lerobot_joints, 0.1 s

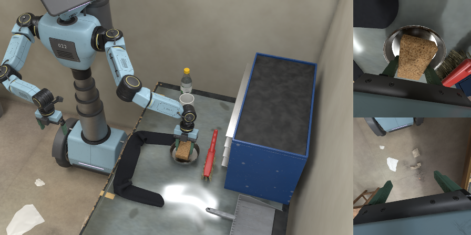R joints 73 -4 -74 72 -112 101 -108, 448 82 168, 0 0 -100, 0 100 0, 110. L joints 86 30 118 77 104 69 67, 296 688 56, 29 0 -96, 0 100 0, 61. Torso joints 277. Camera 1439 1000 1569, -65 -20 -73, -30 96 0
{"right_j1.pos": 73.2, "right_j2.pos": -3.9, "right_j3.pos": -73.6, "right_j4.pos": 72.1, "right_j5.pos": -111.6, "right_j6.pos": 100.8, "right_j7.pos": -108.4, "right_grip.pos": 100, "left_j1.pos": 86.4, "left_j2.pos": 30.0, "left_j3.pos": 118.0, "left_j4.pos": 76.7, "left_j5.pos": 104.1, "left_j6.pos": 69.3, "left_j7.pos": 66.6, "left_grip.pos": 56, "t1.pos": 277.1}

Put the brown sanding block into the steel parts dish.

{"right_j1.pos": 73.2, "right_j2.pos": -3.9, "right_j3.pos": -73.6, "right_j4.pos": 72.2, "right_j5.pos": -111.6, "right_j6.pos": 100.8, "right_j7.pos": -108.4, "right_grip.pos": 100, "left_j1.pos": 84.6, "left_j2.pos": 30.6, "left_j3.pos": 119.9, "left_j4.pos": 75.0, "left_j5.pos": 105.0, "left_j6.pos": 68.1, "left_j7.pos": 66.7, "left_grip.pos": 46, "t1.pos": 277.1}
